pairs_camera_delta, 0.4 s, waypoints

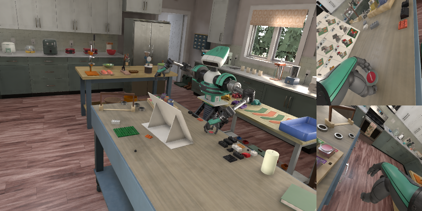R 19 -285 2455, -7 94 34, -98 0 -22, 60, tips 15 9 124, 24 84 126, 6 84 125, -10 40 66, -22 39 59. L 409 202 1737, -8 94 34, 94 18 -29, 50, tips 15 -15 124, 24 -80 126, 6 -79 126, -10 -41 65, -21 -39 59. Base. Camera 770, 8 -94 -34

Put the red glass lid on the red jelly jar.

R: position x=+0 y=+1 z=+0 thumb thumb_x=+0 thumb_y=+0 thumb_z=+0 index index_x=+0 index_y=+0 index_z=+0 middle middle_x=+0 middle_y=+0 middle_z=+0 ring ring_x=+0 ring_y=+1 ring_z=-1 little little_x=+0 little_y=+0 little_z=-1 | L: position x=-1 y=+1 z=+0 rotation rx=+0.0 ry=+0.0 rz=+0.1 grip=-20 thumb thumb_x=+2 thumb_y=-26 thumb_z=-5 index index_x=-1 index_y=+12 index_z=-2 middle middle_x=+0 middle_y=+12 middle_z=-4 ring ring_x=+0 ring_y=+0 ring_z=-3 little little_x=+1 little_y=+0 little_z=-3 | base forward=+0 left=+0 turn_left=+0.0
